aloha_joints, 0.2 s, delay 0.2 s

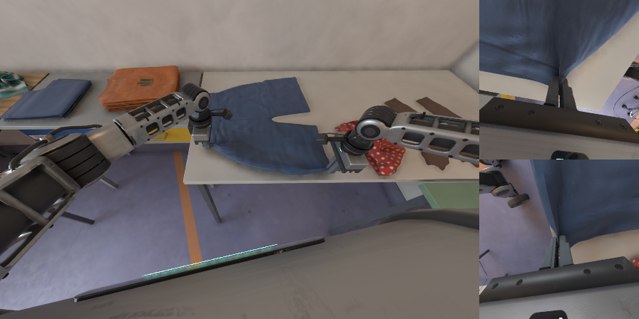R joints 16 79 -43 118 67 -71 -42, 311 -365 853, 1 0 -100, 98 -19 1, 5. L joints 62 7 -77 61 61 -84 -49, 506 27 837, 1 0 -100, -98 19 -1, 5. Torso joints 469. Base. Head -12 57. Camera 108 -14 1328, 53 -11 -84, -20 -98 0
[1.075, 0.126, -1.339, 1.062, 1.057, -1.464, -0.852, 0.04, 0.274, 1.387, -0.756, 2.056, 1.167, -1.242, -0.738, 0.04, 0.469, 0.000, 0.000, 0.000, -0.201, 1.000]

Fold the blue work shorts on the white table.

[1.081, 0.199, -1.340, 1.240, 1.073, -1.528, -0.762, 0.04, 0.270, 1.512, -0.730, 2.178, 1.244, -1.232, -0.692, 0.02, 0.469, 0.000, 0.000, 0.000, -0.201, 1.000]
